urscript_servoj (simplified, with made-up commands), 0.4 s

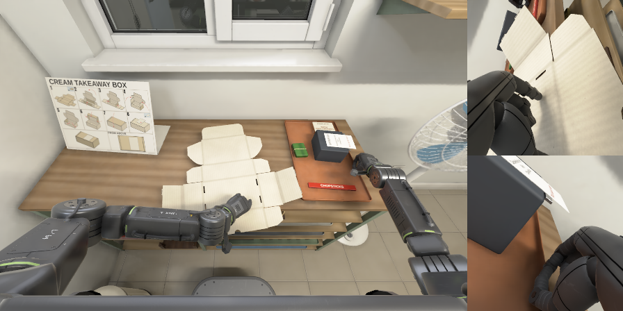R joints 13 42 -7 66 34 -26 16, 570 -509 778, 32 -4 -95, 90 -32 31, 0, tips 17 33 89, 17 40 90, 6 38 53, -9 36 47, -19 35 43. L joints 44 31 -97 116 -8 -59 40, 383 -15 783, 43 9 -90, -47 87 -13, 58, tips 14 8 102, 13 -89 104, 5 -36 62, -9 -34 55, -18 -33 50. Torso joints 741. Base. Head 0 52. Camera 126 4 1405, 62 0 -78, 0 -100 0
right: servoj([0.2212, 0.7273, -0.1159, 1.1579, 0.5860, -0.4503, 0.2711])
right: rq_move(255)
right: set_thumb([0.017, 0.033, 0.089])
right: set_index([0.017, 0.040, 0.090])
right: set_middle([0.006, 0.038, 0.053])
right: set_ring([-0.009, 0.036, 0.047])
right: set_little([-0.019, 0.035, 0.043])
left: servoj([0.7610, 0.5362, -1.6976, 2.0202, -0.1406, -1.0293, 0.7014])
left: rq_move(71)
left: set_thumb([0.014, 0.008, 0.102])
left: set_index([0.013, -0.089, 0.104])
left: set_middle([0.005, -0.036, 0.062])
left: set_ring([-0.009, -0.034, 0.055])
left: set_little([-0.018, -0.033, 0.050])
set_torso([0.741])
set_base([0.000, 0.000, 0.0000])
set_head([-0.0012, 0.8992])

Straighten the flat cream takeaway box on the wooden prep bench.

right: servoj([0.3570, 0.8057, -0.2749, 0.9309, 0.9166, -0.3426, 0.0404])
right: set_thumb([0.019, 0.054, 0.075])
right: set_index([0.021, 0.025, 0.075])
right: set_middle([0.005, 0.039, 0.051])
right: set_ring([-0.009, 0.037, 0.046])
right: set_little([-0.019, 0.036, 0.041])
left: servoj([0.7600, 0.5328, -1.6974, 2.0137, -0.1439, -1.0245, 0.7029])
left: rq_move(75)
left: set_thumb([0.016, 0.007, 0.103])
left: set_middle([0.006, -0.036, 0.062])
left: set_little([-0.017, -0.033, 0.050])
set_base([0.000, 0.000, 0.0004])
